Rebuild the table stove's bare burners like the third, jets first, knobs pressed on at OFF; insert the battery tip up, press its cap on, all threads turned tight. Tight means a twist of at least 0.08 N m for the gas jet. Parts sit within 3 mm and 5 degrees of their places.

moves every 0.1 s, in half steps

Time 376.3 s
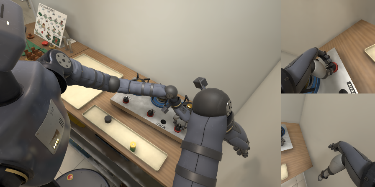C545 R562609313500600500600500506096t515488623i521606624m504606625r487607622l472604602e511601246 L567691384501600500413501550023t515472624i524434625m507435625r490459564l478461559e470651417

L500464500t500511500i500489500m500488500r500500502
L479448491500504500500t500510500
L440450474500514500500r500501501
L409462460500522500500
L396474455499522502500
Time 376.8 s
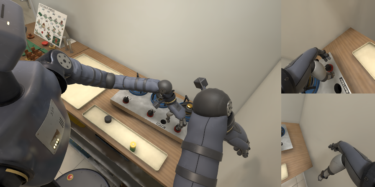C545 R562609312500600500600500506096t515488623i521606624m504606625r487607622l472604602e511601246 L553680378501600500419501559045t515483624i524424625m507423625r490460566l478461560e465651423

L393486453499522502500
L391494451499522502500
L391500451500520503500
L393504453500520503500
L391514454499520502500
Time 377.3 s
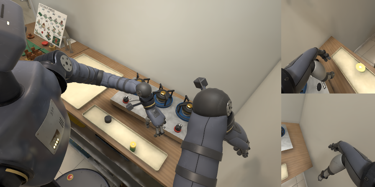C545 R562609312500600500600500506096t515488623i521606624m504606625r487607622l472604602e511601246 L523679366501600500432500574045t515483624i524424625m507423625r490460566l478461560e449653431

L392526457499520502500
L405538462499518502500
L428550472499514502500
L456554481499510502500
L482546491
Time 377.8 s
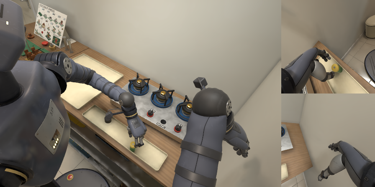C545 R562609313500600500600500506096t515488623i521606624m504606625r487607622l472604602e511601246 L503691358500600499443500582045t515483624i524424625m507423625r490460566l478461560e435654434

L494530498
hold
L500502500
hold
hold
L502518501
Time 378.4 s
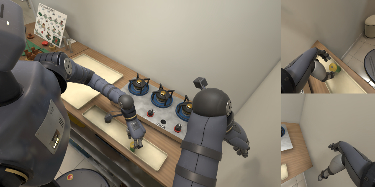C545 R562609313500600500600500506096t515488623i521606624m504606625r487607622l472604602e511601246 L503694358500600499443501582045t515483624i524424625m507423625r490460566l478461560e434655433

L502534504503500500500
L500536503
L500530500
L500516500
L500504500
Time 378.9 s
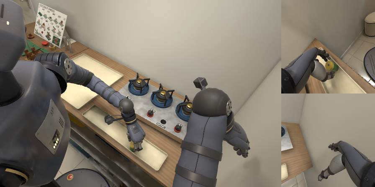C545 R562609313500600500600500506096t515488623i521606624m504606625r487607622l472604602e511601246 L503701358500600500443500582045t515483624i524424625m507423625r490460566l478461560e432657432

L500500500
hold
Lt500494500i499505500m500504500
Lm500505500
Lt500494500i500505500m500505500
Lt500496500i500505500m500505500
Lt500496500i500505500m500505500
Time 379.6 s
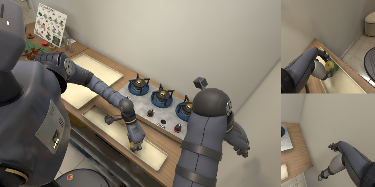C545 R562609313500600500600500506096t515488623i521606624m504606625r487607622l472604602e511601246 L503701358500600500443500582032t515476624i524430626m507429625r490460566l478461560e432657432

Lt500496500i500506500m500505500
Lt500501500i500501500m500505500
Lt501496499i500502499m500502499
Lt501487497i499505498m499504498r500499498l501500498
Lt502480495i499508498m499506497r500500497
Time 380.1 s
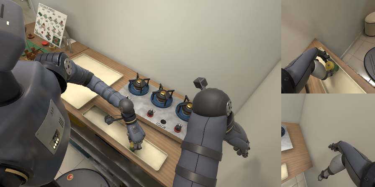C545 R562609313500600500600500506096t515488623i521606624m504606625r487607622l472604602e511601246 L503702358500600501443500582027t515475624i524433625m506433625r490460565l479461559e432657432

Lt501481495i499509498m500508497r500500497l501500497
Li499510498m500509497r500500497
Lr500500497l501500497
Lr500500497
Lr500500497l500500498
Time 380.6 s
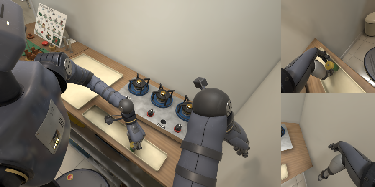C545 R562609313500600500600500506096t515488623i521606624m504606625r487607622l472604602e511601246 L503701358500600500443500582026t515474624i524434626m506433625r490460561l479461555e432657432

L500496500r500499497l500500498
L500474500
L505448504500498500500r500499498l500499498
L527432521500480500500
L554430539500462500500
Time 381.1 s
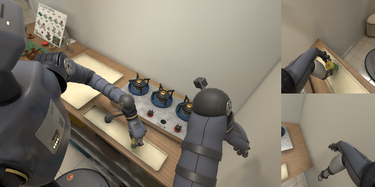C545 R562609313500600500600500506096t515488623i521606624m504606625r487607622l472604602e511601246 L506692360500600501438500578026t515474624i524434626m506433625r490459557l479460552e435655434

L574444557500452500500r500499499l500499499
L589460571500446500500
L591474578500442500500e528508484
L590480580500442500500m500508497r499499499
L586486582500442500500
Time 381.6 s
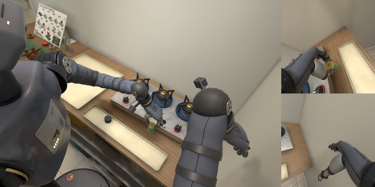C545 R562609313500600500600500506096t515488623i521606624m504606625r487607622l472604602e511600246 L529681379499600500407500537026t515474624i524434626m506433625r490458556l478459551e443655431

L583492582500442500500
L572502571501446498500
L556510556503454500500
L534520534503472500500
L515524514501488498500
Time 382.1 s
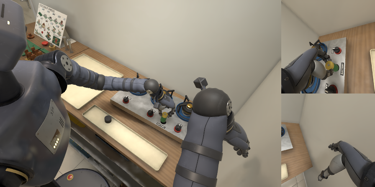C545 R563609313500600500600500506096t515488623i521606624m504606625r487607622l472604602e511600246 L546683396499600499400499494026t515474624i524434626m507433625r490458556l478459551e451657425

L502518504501496498500
L499506502
hold
hold
hold
L503500500
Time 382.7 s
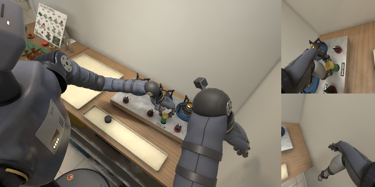C545 R562609313500600500600500506096t515488623i521606624m504606625r487607622l472604602e511600246 L547685397500600500400500492026t515474624i524434626m507433625r490458556l478459551e451658425

L503502500
L503506500
L500508500
L498508499
L500506500
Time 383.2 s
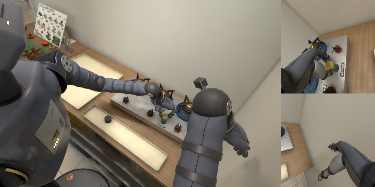C545 R562609313500600500600500506096t515488623i521606624m504606625r487607622l472604602e511600246 L547687397500600500400500492026t515474624i524434626m507433625r490458556l478459551e450658424

L500506500
L500506500
hold
hold
hold
L498514499
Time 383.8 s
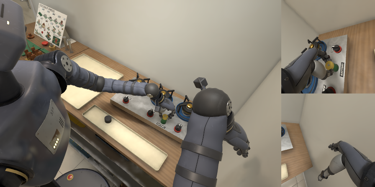C545 R562609313500600500600500506096t515488623i521606624m504606625r487607622l472604602e511600246 L548688397500600500400500492026t515474624i524434626m507433625r490458556l478459551e450658424

L498532499
L498538499
L500534500
L500524500
L500512500
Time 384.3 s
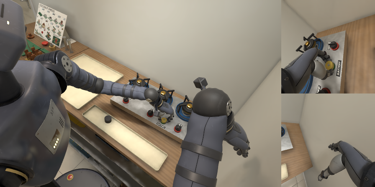C545 R562609313500600500600500506096t515488623i521606624m504606625r487607622l472604602e511600246 L548697397500600500400500492026t515474624i524434626m507433625r490458556l478459551e448660422

hold
hold
hold
L500502500t501486497i498508498m500506498
Lt500495499i499503499m500502499
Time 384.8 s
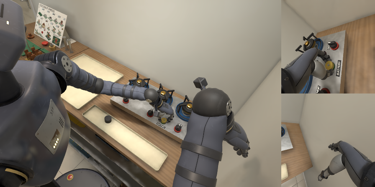C545 R562609313500600500600500506096t515488623i521606624m504606625r487607622l472604602e511600246 L548698397500600500400500492026t515474624i524434626m507433625r490458556l478459551e448660422

Lt500501500i500499500m500499500
Lt500502500i501498500m500498500
Lt500503500i500497500m500497500
Lt500504500i500496500m500496500
Lt500506500i500493500m500494500r500500503l500500503
Li500494500r500501503l500501503
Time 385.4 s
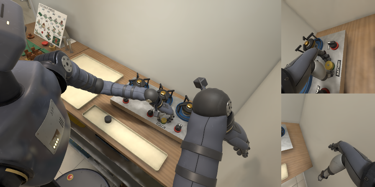C545 R562609313500600500600500506096t515488623i521606624m504606625r487607622l472604602e511601246 L548698397500600500400500492037t514480624i524428626m507427625r490458557l478459552e448661422

Lr500502507l501502506
Lr500501504
Lr500500504l500500503
Lr500500502l500500502
Lr500500502
Lr500500502
Ll501500501
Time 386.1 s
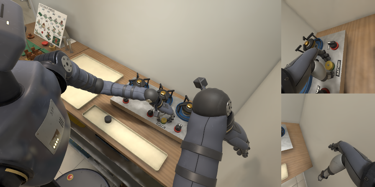C545 R562609313500600500600500506096t515488623i521606624m504606625r487607622l472604602e511600246 L548698397500600500400500492043t514482624i524424626m507424625r490459564l478461559e448661422

L498496499t501504500i500496500m500496500r500501501
L498474499t501506500i500494500m500494500
L494450501500502500500
L466436504500514500500
L430436509500526500500t500501500
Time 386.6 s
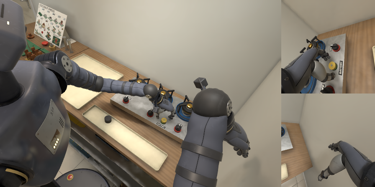C545 R563609312500600500600500506096t515488623i521606624m504606625r487607622l472604602e511600246 L545689397500600500400500497055t515488624i524418626m507419625r490460566l479461560e447658426

L402458513500534500500
L383484514499538502500
L376500513499538502500
L377510512499536502500
L384516509499534502500e393422544
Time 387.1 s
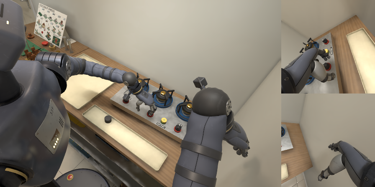C545 R562609313500600500600500506096t515488623i521606624m504606625r487607622l472604602e511601246 L514684401500600500405500530055t515488624i524418626m507419625r490460566l479461560e420642445

L388516507499532502500e388460507
L385520508500530500500e379486477
L381526510500530500500e380474473
L380532508500530500500e391454474
L384536507499530502500e396472455
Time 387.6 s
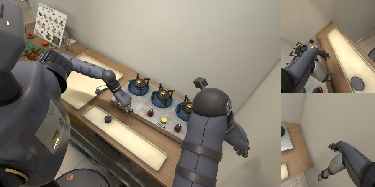C545 R562609313500600500600500506096t515488623i521606624m504606625r487607622l472604602e511601246 L482690403501600500417501556055t515488624i524418626m507418625r490460566l479461560e388631442

L397540506500528503500e407508431
L414544504502526501500e424530419
L444542500500518500500e454536432
L476538499e481540450
L494526501e496530472
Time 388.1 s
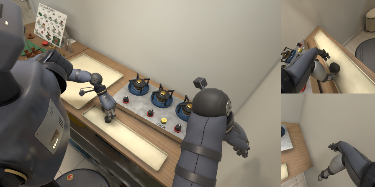C545 R562609312500600500600500506096t515488623i521606624m504606625r487607622l472604602e511601246 L463701404501600499429501571055t515488624i524418626m507418625r490460566l479461560e371638423

Le502512491
L500500500
hold
hold
hold
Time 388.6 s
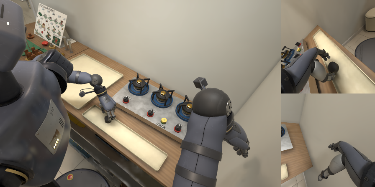C545 R562609312500600500600500506096t515488623i521606624m504606625r487607622l472604602e511601246 L463702404500600499429501571055t515488624i524418626m507418625r490460566l479461560e371639422

L503516500502502501500
L503534500
L503534500
L500526500
L498514499
